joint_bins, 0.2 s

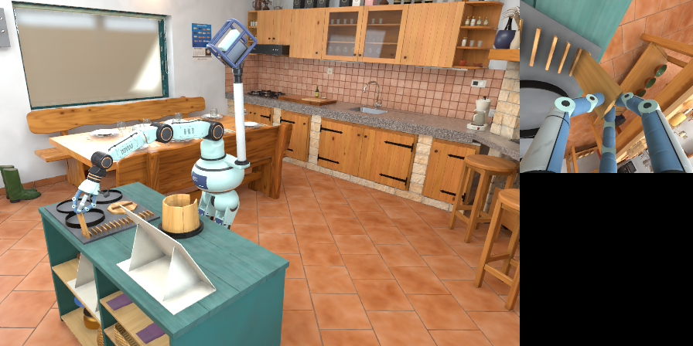R joints -7 72 32 -5 42 9, 820 83 145, 50 1 -87, 87 1 50, 14, tips 0 -12 145, 11 12 146, -11 12 147. Torso joints 311. Base. Camera 1349 1705 897, -69 -65 -34, -69 72 3

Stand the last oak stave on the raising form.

128 120 143 127 120 129 0 128 128 128 128 128 128 128 128 128 128 128 128 128
